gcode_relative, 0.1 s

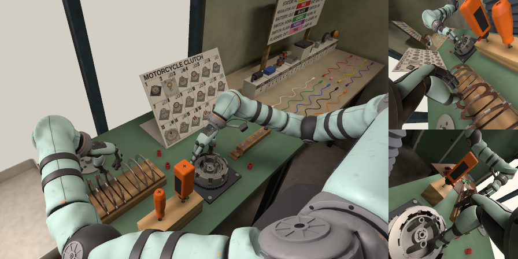R 441 -25 106, 0 17 -99, 0 99 17, 57, tips 13 -8 104, 13 87 105, 5 36 63. L 553 238 154, 0 0 -100, 0 100 0, 18, tips 13 -24 104, 20 -55 105, 6 -55 105. Base. Camera 77 412 709, 52 -56 -65, -70 -72 6

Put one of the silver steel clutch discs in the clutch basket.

T2 G91 G1 X0.0 Y0.0 Z0.0 A0.0 B0.0 C0.0 S17.9
